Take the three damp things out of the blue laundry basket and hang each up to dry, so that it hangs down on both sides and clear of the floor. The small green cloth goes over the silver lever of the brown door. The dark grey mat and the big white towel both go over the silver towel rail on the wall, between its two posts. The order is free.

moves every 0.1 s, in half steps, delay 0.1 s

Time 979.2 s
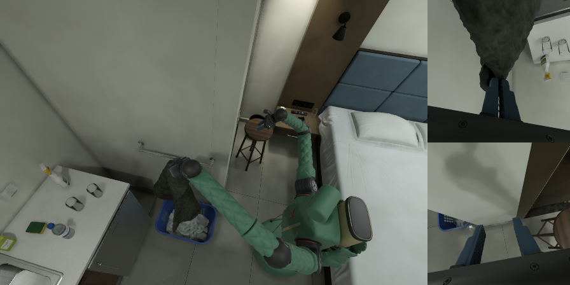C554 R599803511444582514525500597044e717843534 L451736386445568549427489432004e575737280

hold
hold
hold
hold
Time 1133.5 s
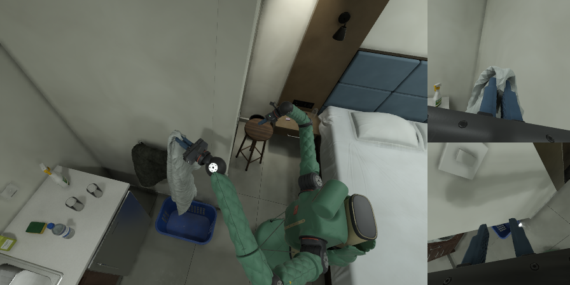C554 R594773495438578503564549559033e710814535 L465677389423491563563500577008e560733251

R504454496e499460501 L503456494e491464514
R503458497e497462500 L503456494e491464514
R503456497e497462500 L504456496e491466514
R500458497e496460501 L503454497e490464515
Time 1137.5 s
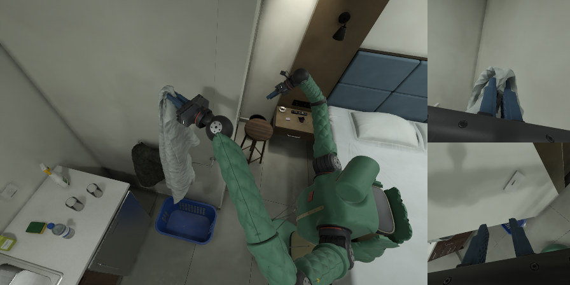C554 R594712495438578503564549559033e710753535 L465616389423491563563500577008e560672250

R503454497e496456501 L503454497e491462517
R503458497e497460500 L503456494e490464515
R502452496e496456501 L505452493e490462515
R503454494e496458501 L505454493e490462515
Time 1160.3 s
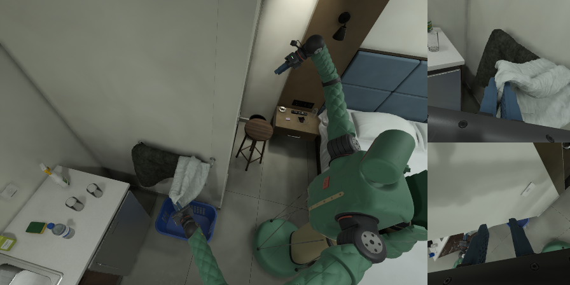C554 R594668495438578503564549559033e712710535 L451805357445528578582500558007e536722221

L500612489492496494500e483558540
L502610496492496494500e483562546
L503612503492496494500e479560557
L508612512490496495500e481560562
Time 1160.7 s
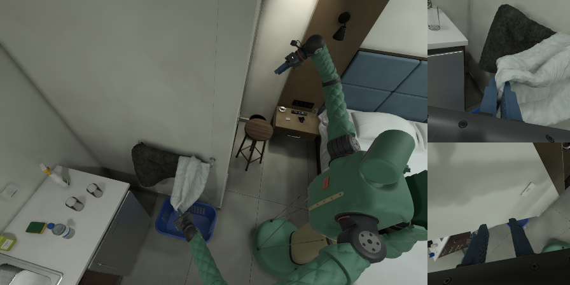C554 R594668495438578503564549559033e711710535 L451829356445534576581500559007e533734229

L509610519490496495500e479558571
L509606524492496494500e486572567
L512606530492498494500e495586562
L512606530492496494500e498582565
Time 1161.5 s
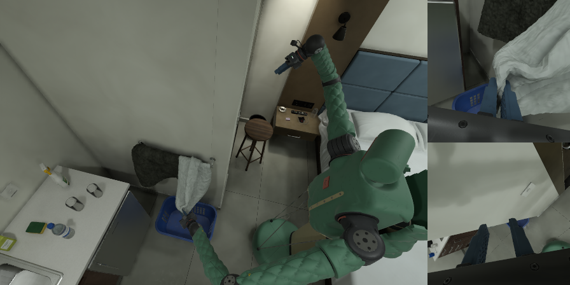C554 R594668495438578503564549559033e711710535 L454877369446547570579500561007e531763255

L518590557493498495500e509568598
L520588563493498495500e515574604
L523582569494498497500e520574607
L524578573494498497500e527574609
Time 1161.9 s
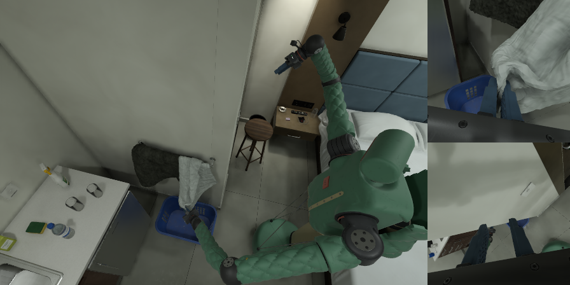C554 R594668495438578503564549559033e711710535 L458896382448552567579500561007e533776274

L523570572494498497500e532570604
L523562572494498497500e536566603
L523552566e537558596
L523542557496500498500e538550588
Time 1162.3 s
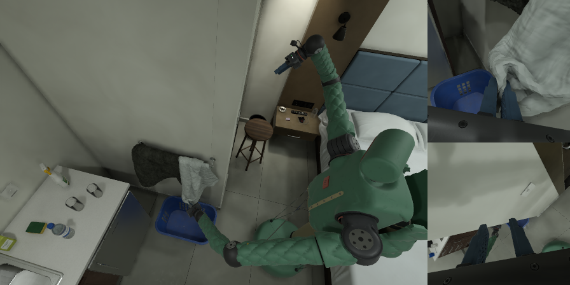C554 R594668495438578503564549559033e711710535 L463912398449556565579500562007e540789292

L522534556496500498500e539546584
L525532556497500497500e544546582
L521524546497500497500
L516518535
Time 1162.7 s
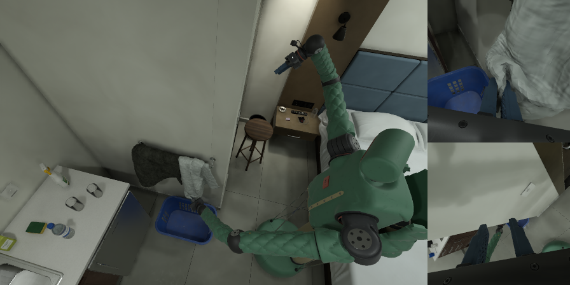C554 R594668495438578503564549559033e711710535 L467920411450558565579500561007e546796306

L508506517497498500500
hold
L504492496
hold
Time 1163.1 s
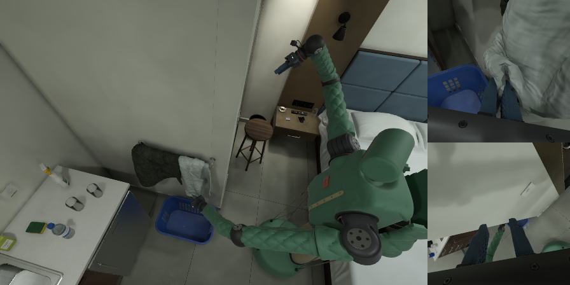C554 R594668495438578503564549559033e711709535 L468923414450559563579501562007e548798310

hold
hold
hold
hold
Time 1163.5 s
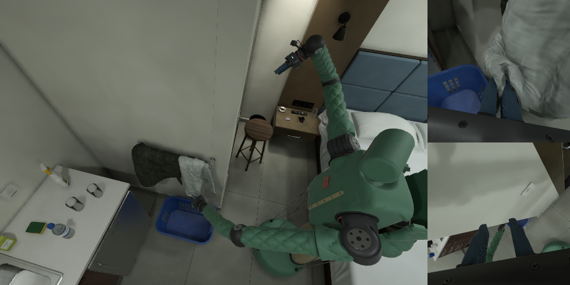C554 R594668495438578503564549559033e711710535 L468923414450559564579500562007e548798310

L504494499
hold
hold
hold
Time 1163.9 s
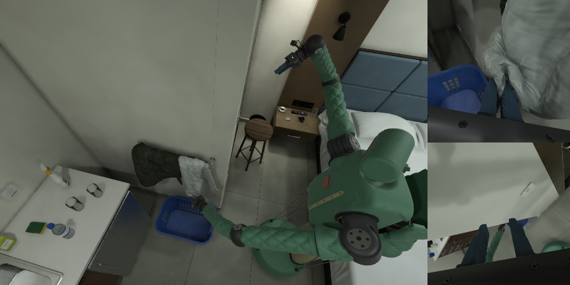C554 R594668495438578503564549559033e711710535 L468923415450559564579501562007e549798310

hold
L506492497
hold
hold
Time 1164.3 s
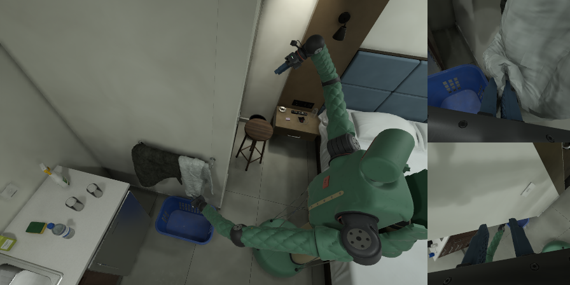C554 R594668495438578503564549559033e711710535 L468923415450559564579500562007e548798310

hold
hold
hold
hold
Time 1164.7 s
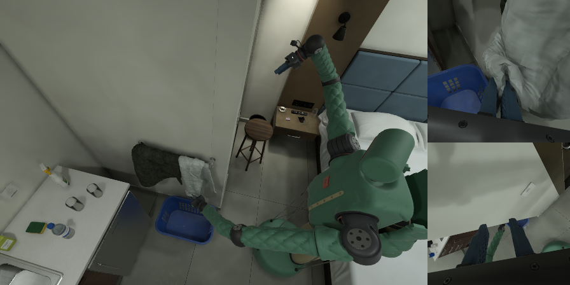C554 R594668495438578503564549559033e711710535 L468923415450559564579500562007e548798310

hold
hold
hold
hold
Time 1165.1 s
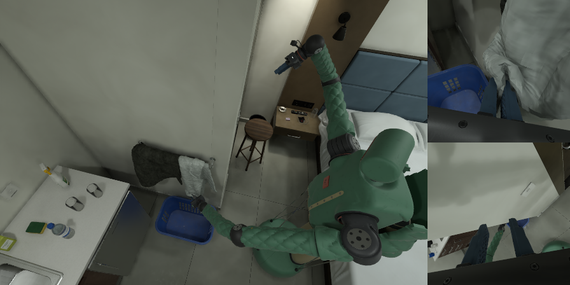C554 R594668495438578503564549559033e711710535 L468923415450559564579500562007e548798310

hold
hold
hold
hold
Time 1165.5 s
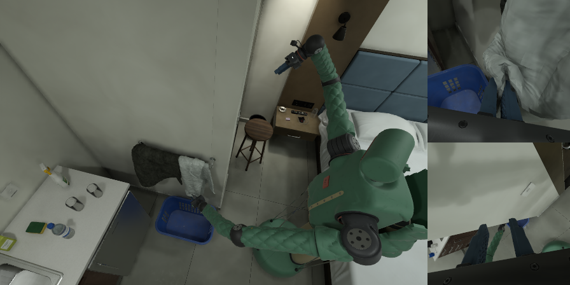C554 R594668495438578503564549559033e711710535 L468923415450559564579500562007e548798310

hold
hold
hold
hold
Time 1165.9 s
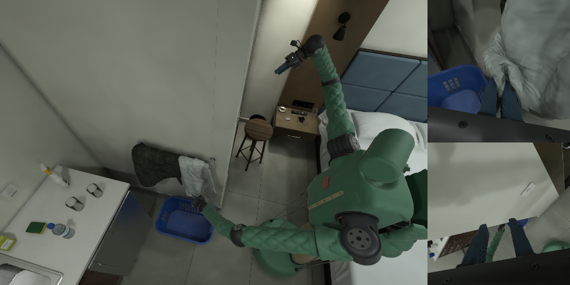C554 R594668495438578503564549559033e711710535 L468923415450559564579500562007e548798310

hold
hold
hold
hold
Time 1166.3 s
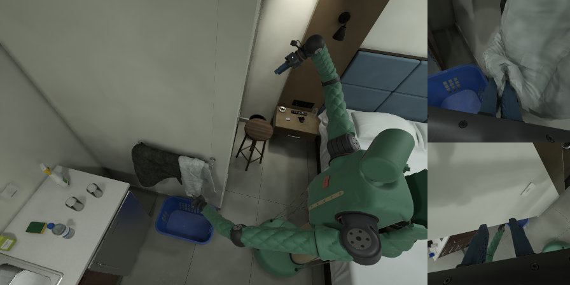C554 R594668495438578503564549559033e711710535 L468923415450559564579500562007e548798310

hold
hold
hold
L504494499500502500540
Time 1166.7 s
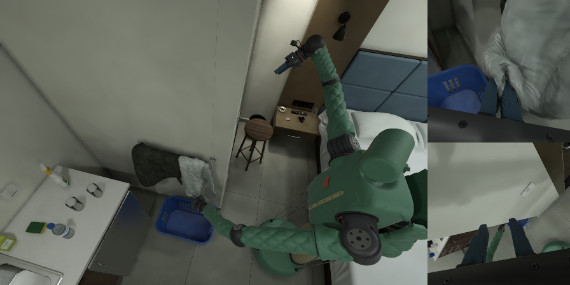C554 R594668495438578503564549559033e711710535 L468923415450559564579500562007e548798310

L504494499500502500540
L504494496500500500540
L504490496500498500540
L506490497500498500519
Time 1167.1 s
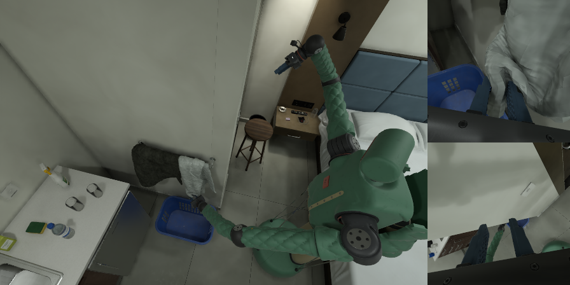C554 R594668495438578503564549559033e711710535 L468923415451559564579500561046e549799310

hold
hold
hold
hold
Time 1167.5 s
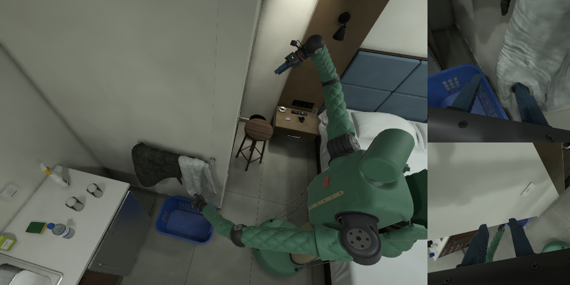C554 R594668495438578503564549559033e711710535 L468923415450559564579500561054e549798310

hold
hold
L513486488
L519478474
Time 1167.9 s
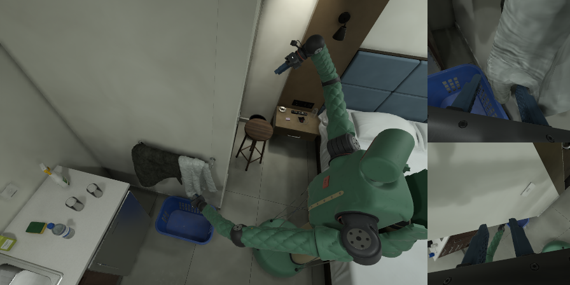C554 R594668495438578503564549559033e711710535 L468923414450559564579500561054e548797309

L527472459
L536468450e470468441
L540464443e471468434
L543462446e477472434
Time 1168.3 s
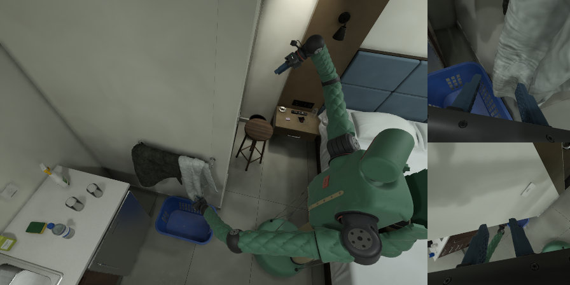C554 R594668495438578503564549559033e711710535 L474918405450559563579500562054e539788295

L544458451503500503500e486482429
L549456449504500504500e490486425
L556442451512498510500e497490418
L564430451519496518500e508498408
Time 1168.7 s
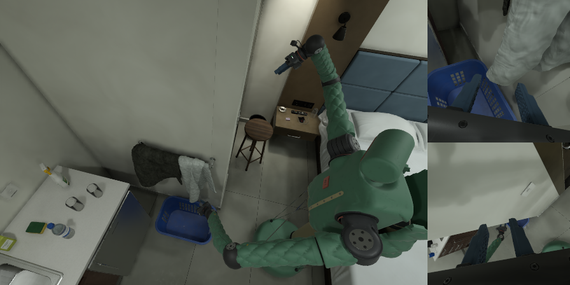C554 R594668495438578503564549559033e711710535 L483909394448556564578501562054e536782277

L574426453523496519500
L575420457525496521500
L575420457525494521500e523512424
L574424459525494521500e522510436
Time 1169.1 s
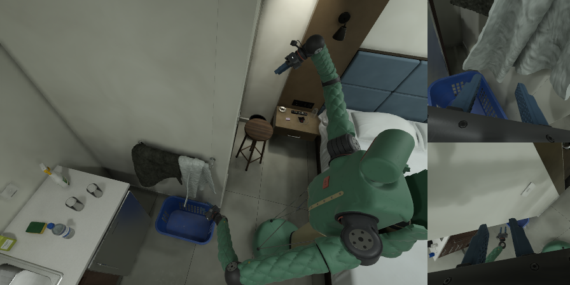C554 R594668495438578503564549559033e711710535 L499893385439538570576502565054e539782256

L577424459525494521500e525512439
L577422459523496522500e528514442
L575422457525496524500e529514446
L574424456526494522500e527514453
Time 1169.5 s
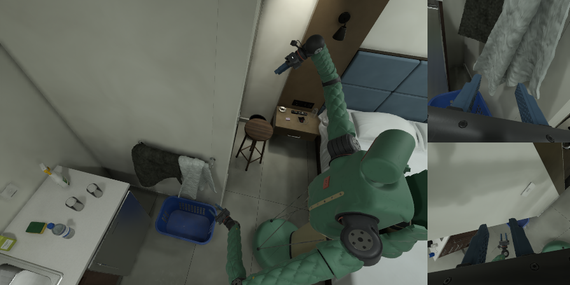C554 R594668495438578503564549559033e711710535 L514877376432517571572502569054e545784242

L569434460523494519500
L556446470518496516500
L532468481
L512488492504500504500
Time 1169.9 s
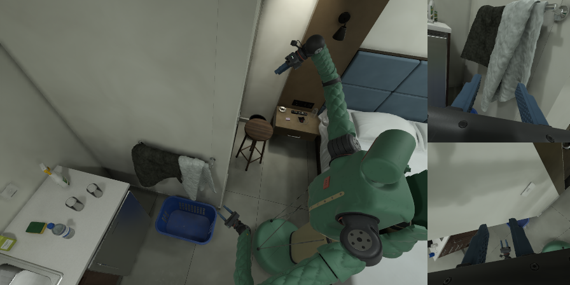C554 R594668495438578503564549559033e711710535 L527864368428498569569501572054e549786234

hold
hold
L501498499
hold
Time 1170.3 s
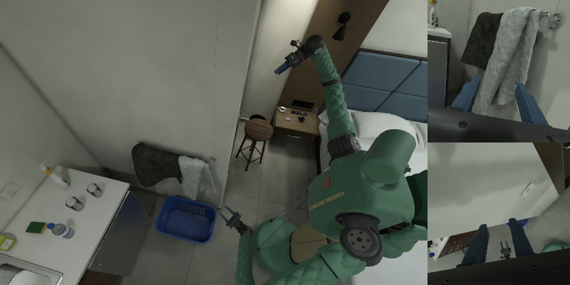C554 R594668495438578503564549559033e711710535 L527864368428497569569501572054e549786234

hold
hold
hold
hold
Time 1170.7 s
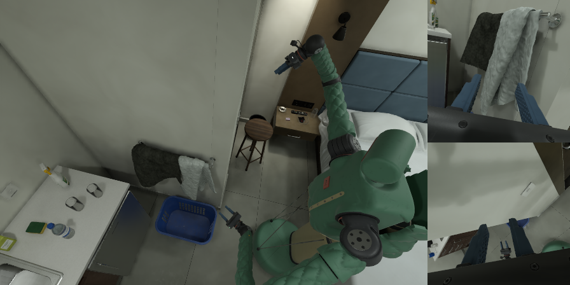C554 R594668495438578503564549559033e711710535 L528864368428497569569501572054e549786234

hold
hold
hold
hold
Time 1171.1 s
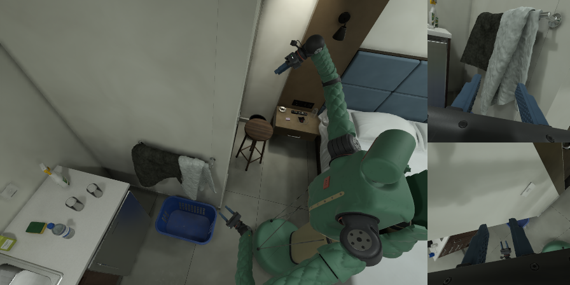C554 R594668495438578503564549559033e711710535 L528864368428497569570501572054e549786234

hold
hold
hold
hold
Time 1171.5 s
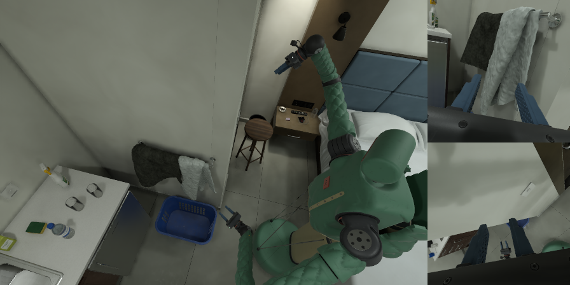C554 R594668495438578503564549559033e711710535 L528864368428497569570501572054e549786234

hold
hold
hold
hold
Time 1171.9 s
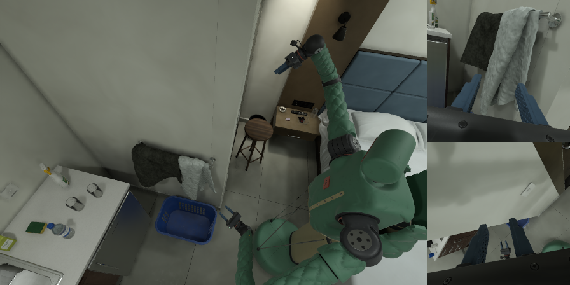C554 R594668495438578503564549559033e711710535 L528864368428497569570501572054e549786234

done
